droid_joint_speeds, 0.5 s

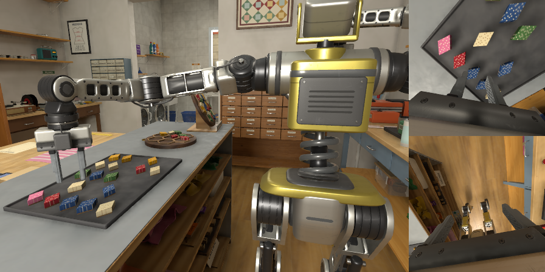R joints 128 29 -101 98 -56 94 -113, 394 -89 295, 0 0 -100, 0 -100 0, 110. L joints 138 103 34 71 101 95 -132, -291 586 76, 0 -1 -100, 59 -80 1, 41. Torso joints 418. Base. Camera -755 106 313, 93 28 -24, 29 -96 -1

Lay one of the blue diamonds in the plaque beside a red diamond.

[0.00, 0.00, 0.00, 0.00, 0.00, 0.00, 0.00, 0.00, -0.05, 0.14, 0.03, -0.15, 0.10, -0.03, -0.14, 0.63, 0.000, 0.000, 0.000, 0.000]
